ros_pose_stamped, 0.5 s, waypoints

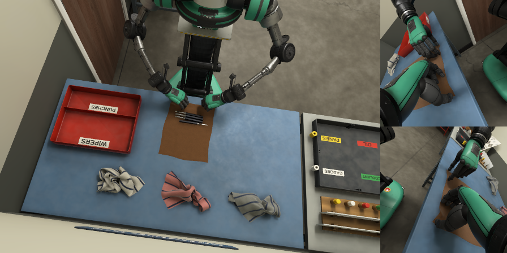R 377 -84 837, 0 2 -100, 13 99 2, 46, tips 14 16 124, 21 77 125, 4 78 125, -13 78 121, -28 80 109. L 377 86 839, 1 -2 -100, -10 99 -3, 32, tips 15 -14 124, 15 -80 126, 6 -44 74, -10 -40 67, -21 -39 60. Base. Camera 997 -25 2083, -36 2 -93, -13 99 7
right_pose: {position: {x: 0.3773, y: -0.0843, z: 0.8367}, orientation: {x: 0.068, y: 0.998, z: 0.011, w: 0.001}}
right_gripper: {position: 0.0461}
right_thumb: {thumb_x: 0.0145, thumb_y: 0.0163, thumb_z: 0.1245}
right_index: {index_x: 0.0210, index_y: 0.0773, index_z: 0.1254}
right_middle: {middle_x: 0.0038, middle_y: 0.0775, middle_z: 0.1252}
right_ring: {ring_x: -0.0126, ring_y: 0.0781, ring_z: 0.1214}
right_little: {little_x: -0.0278, little_y: 0.0800, little_z: 0.1094}
left_pose: {position: {x: 0.3775, y: 0.0856, z: 0.8392}, orientation: {x: -0.049, y: 0.999, z: -0.013, w: 0.003}}
left_gripper: {position: 0.0323}
left_thumb: {thumb_x: 0.0152, thumb_y: -0.0144, thumb_z: 0.1243}
left_index: {index_x: 0.0152, index_y: -0.0795, index_z: 0.1256}
left_middle: {middle_x: 0.0063, middle_y: -0.0439, middle_z: 0.0742}
left_ring: {ring_x: -0.0099, ring_y: -0.0402, ring_z: 0.0666}
left_little: {little_x: -0.0211, little_y: -0.0393, little_z: 0.0600}
base: {forward: 0.0000, left: 0.0000, turn_left: 0.000}

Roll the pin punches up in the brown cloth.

right_pose: {position: {x: 0.3775, y: -0.0839, z: 0.8323}, orientation: {x: 0.068, y: 0.998, z: 0.017, w: 0.003}}
right_gripper: {position: 0.0469}
right_thumb: {thumb_x: 0.0155, thumb_y: 0.0153, thumb_z: 0.1245}
right_index: {index_x: 0.0210, index_y: 0.0775, index_z: 0.1254}
right_middle: {middle_x: 0.0038, middle_y: 0.0776, middle_z: 0.1252}
right_ring: {ring_x: -0.0126, ring_y: 0.0783, ring_z: 0.1214}
right_little: {little_x: -0.0277, little_y: 0.0802, little_z: 0.1093}
left_pose: {position: {x: 0.3786, y: 0.0859, z: 0.8349}, orientation: {x: -0.049, y: 0.999, z: -0.011, w: 0.007}}
left_thumb: {thumb_x: 0.0153, thumb_y: -0.0146, thumb_z: 0.1243}
left_index: {index_x: 0.0153, index_y: -0.0797, index_z: 0.1256}
left_middle: {middle_x: 0.0060, middle_y: -0.0435, middle_z: 0.0742}
left_ring: {ring_x: -0.0100, ring_y: -0.0401, ring_z: 0.0669}
left_little: {little_x: -0.0209, little_y: -0.0393, little_z: 0.0601}
base: {forward: 0.0000, left: 0.0001, turn_left: 0.000}
